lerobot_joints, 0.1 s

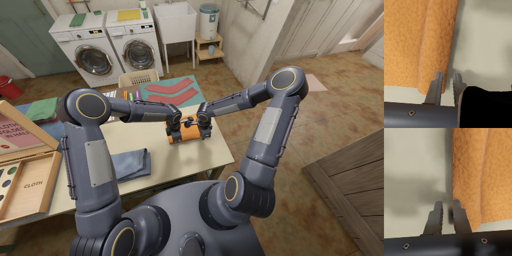R joints 27 47 34 113 -67 49 -35, 422 -194 857, 0 0 -100, 100 0 0, 16. L joints -19 60 18 92 -44 50 -25, 438 -46 872, -1 0 -100, -100 0 1, 16. Torso joints 554. Base. Head -16 56. Camera 42 -21 1556, 54 -16 -83, -28 -96 0
{"right_j1.pos": 26.6, "right_j2.pos": 46.6, "right_j3.pos": 34.1, "right_j4.pos": 113.0, "right_j5.pos": -66.8, "right_j6.pos": 49.4, "right_j7.pos": -35.5, "right_grip.pos": 14, "left_j1.pos": -18.7, "left_j2.pos": 59.6, "left_j3.pos": 17.7, "left_j4.pos": 92.5, "left_j5.pos": -44.3, "left_j6.pos": 49.9, "left_j7.pos": -25.3, "left_grip.pos": 15, "t1.pos": 553.6, "forward.pos": 0.0, "left.pos": 0.0, "turn_left.pos": 0.0, "pan.pos": -16.2, "tilt.pos": 55.6}

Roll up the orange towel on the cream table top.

{"right_j1.pos": 26.6, "right_j2.pos": 46.7, "right_j3.pos": 34.0, "right_j4.pos": 112.9, "right_j5.pos": -66.9, "right_j6.pos": 49.4, "right_j7.pos": -35.5, "right_grip.pos": 14, "left_j1.pos": -19.2, "left_j2.pos": 60.1, "left_j3.pos": 16.8, "left_j4.pos": 94.1, "left_j5.pos": -45.5, "left_j6.pos": 47.5, "left_j7.pos": -23.6, "left_grip.pos": 15, "t1.pos": 553.6, "forward.pos": 0.0, "left.pos": 0.2, "turn_left.pos": 0.0, "pan.pos": -16.2, "tilt.pos": 55.6}
